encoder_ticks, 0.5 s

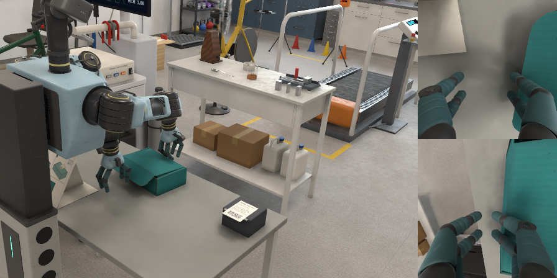R joints 80 -6 -115 43 92 -61 -122, 578 10 80, 17 -1 -99, -98 8 -17, 16, tips 18 -17 131, 19 15 131, -19 15 131, -19 -17 131. L joints 89 11 -131 119 60 -58 -65, 285 35 51, 10 -1 -99, 99 -8 10, 76, tips 19 45 132, 19 -47 131, -19 -47 131, -19 45 132. Torso joints 747. Base. Camera -728 -1196 968, 72 56 -41, 64 -77 7
2956,1977,738,2534,3095,1358,658,16,18,-17,131,19,15,131,-19,15,131,-19,-17,131,3060,2175,562,3403,2725,1387,1306,76,19,45,132,19,-47,131,-19,-47,131,-19,45,132,747,0,0,2048

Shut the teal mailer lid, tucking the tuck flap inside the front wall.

2956,1977,737,2537,3094,1359,661,21,18,-17,131,19,21,132,-19,21,132,-19,-17,132,3130,2204,601,3370,2846,1400,1185,79,19,48,131,19,-47,131,-19,-47,132,-19,48,131,747,0,0,2048
